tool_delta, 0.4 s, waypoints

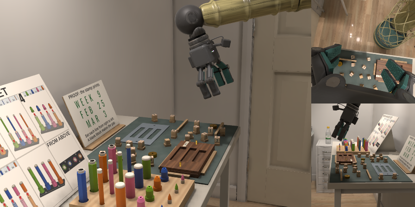R 188 286 1139, 39 91 -12, -48 9 -87, 112. Camera 1236, -1 27 96, 100 3 0

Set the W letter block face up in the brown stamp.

R508462514503502468500
